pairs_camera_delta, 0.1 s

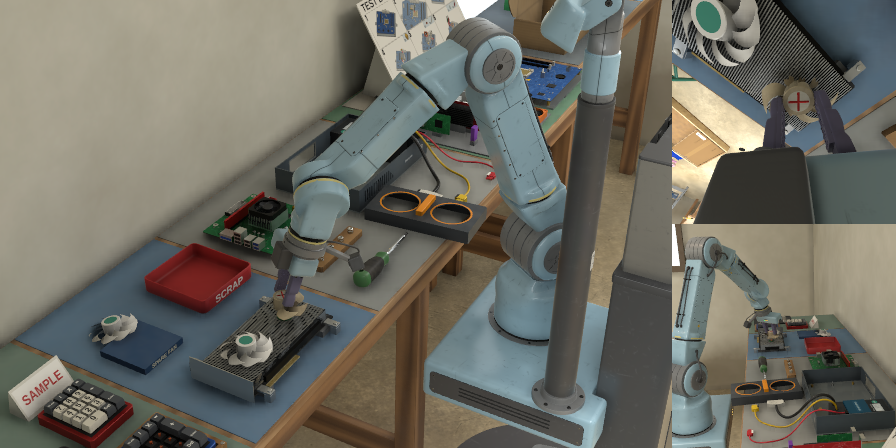R -78 119 1603, -28 87 39, -37 -48 80, 30. Camera 1017, -2 -85 -52

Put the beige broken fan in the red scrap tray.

position x=-18 y=-23 z=+5 rotation rx=+0.0 ry=+1.8 rz=+1.0 grip=-30
